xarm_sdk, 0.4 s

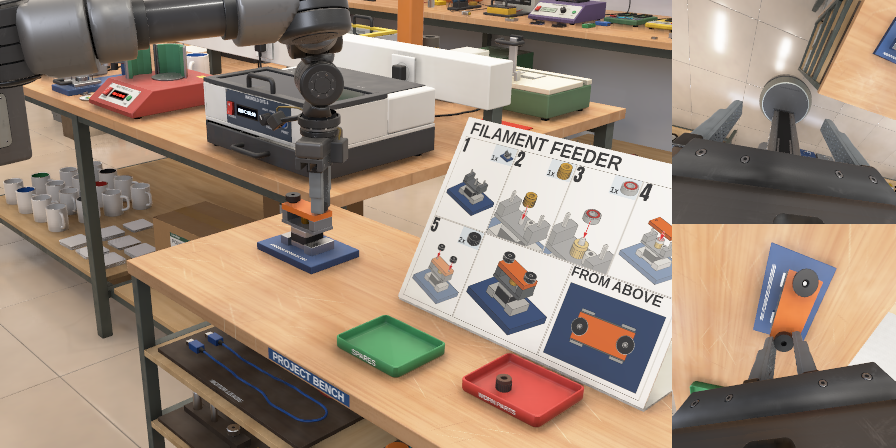R 566 -304 103, 0 0 -100, 90 43 0, 24. L 373 104 333, 0 0 -100, 0 -100 0, 110. Base. Camera -421 -1260 596, 68 64 -36, 68 -73 -1
right.set_servo_cartesian([565.9, -303.6, 103.4, -180.0, 0.0, 115.2])
right.set_gripper_position(189)
left.set_servo_cartesian([373.4, 104.3, 333.1, 180.0, 0.0, 0.1])
left.set_gripper_position(850)
base.move(0.0, 0.0, 0.0)

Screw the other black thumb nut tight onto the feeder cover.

right.set_servo_cartesian([565.3, -303.0, 103.2, -180.0, 0.0, 55.3])
right.set_gripper_position(0)
left.set_servo_cartesian([373.1, 104.4, 333.4, 180.0, 0.0, 0.1])
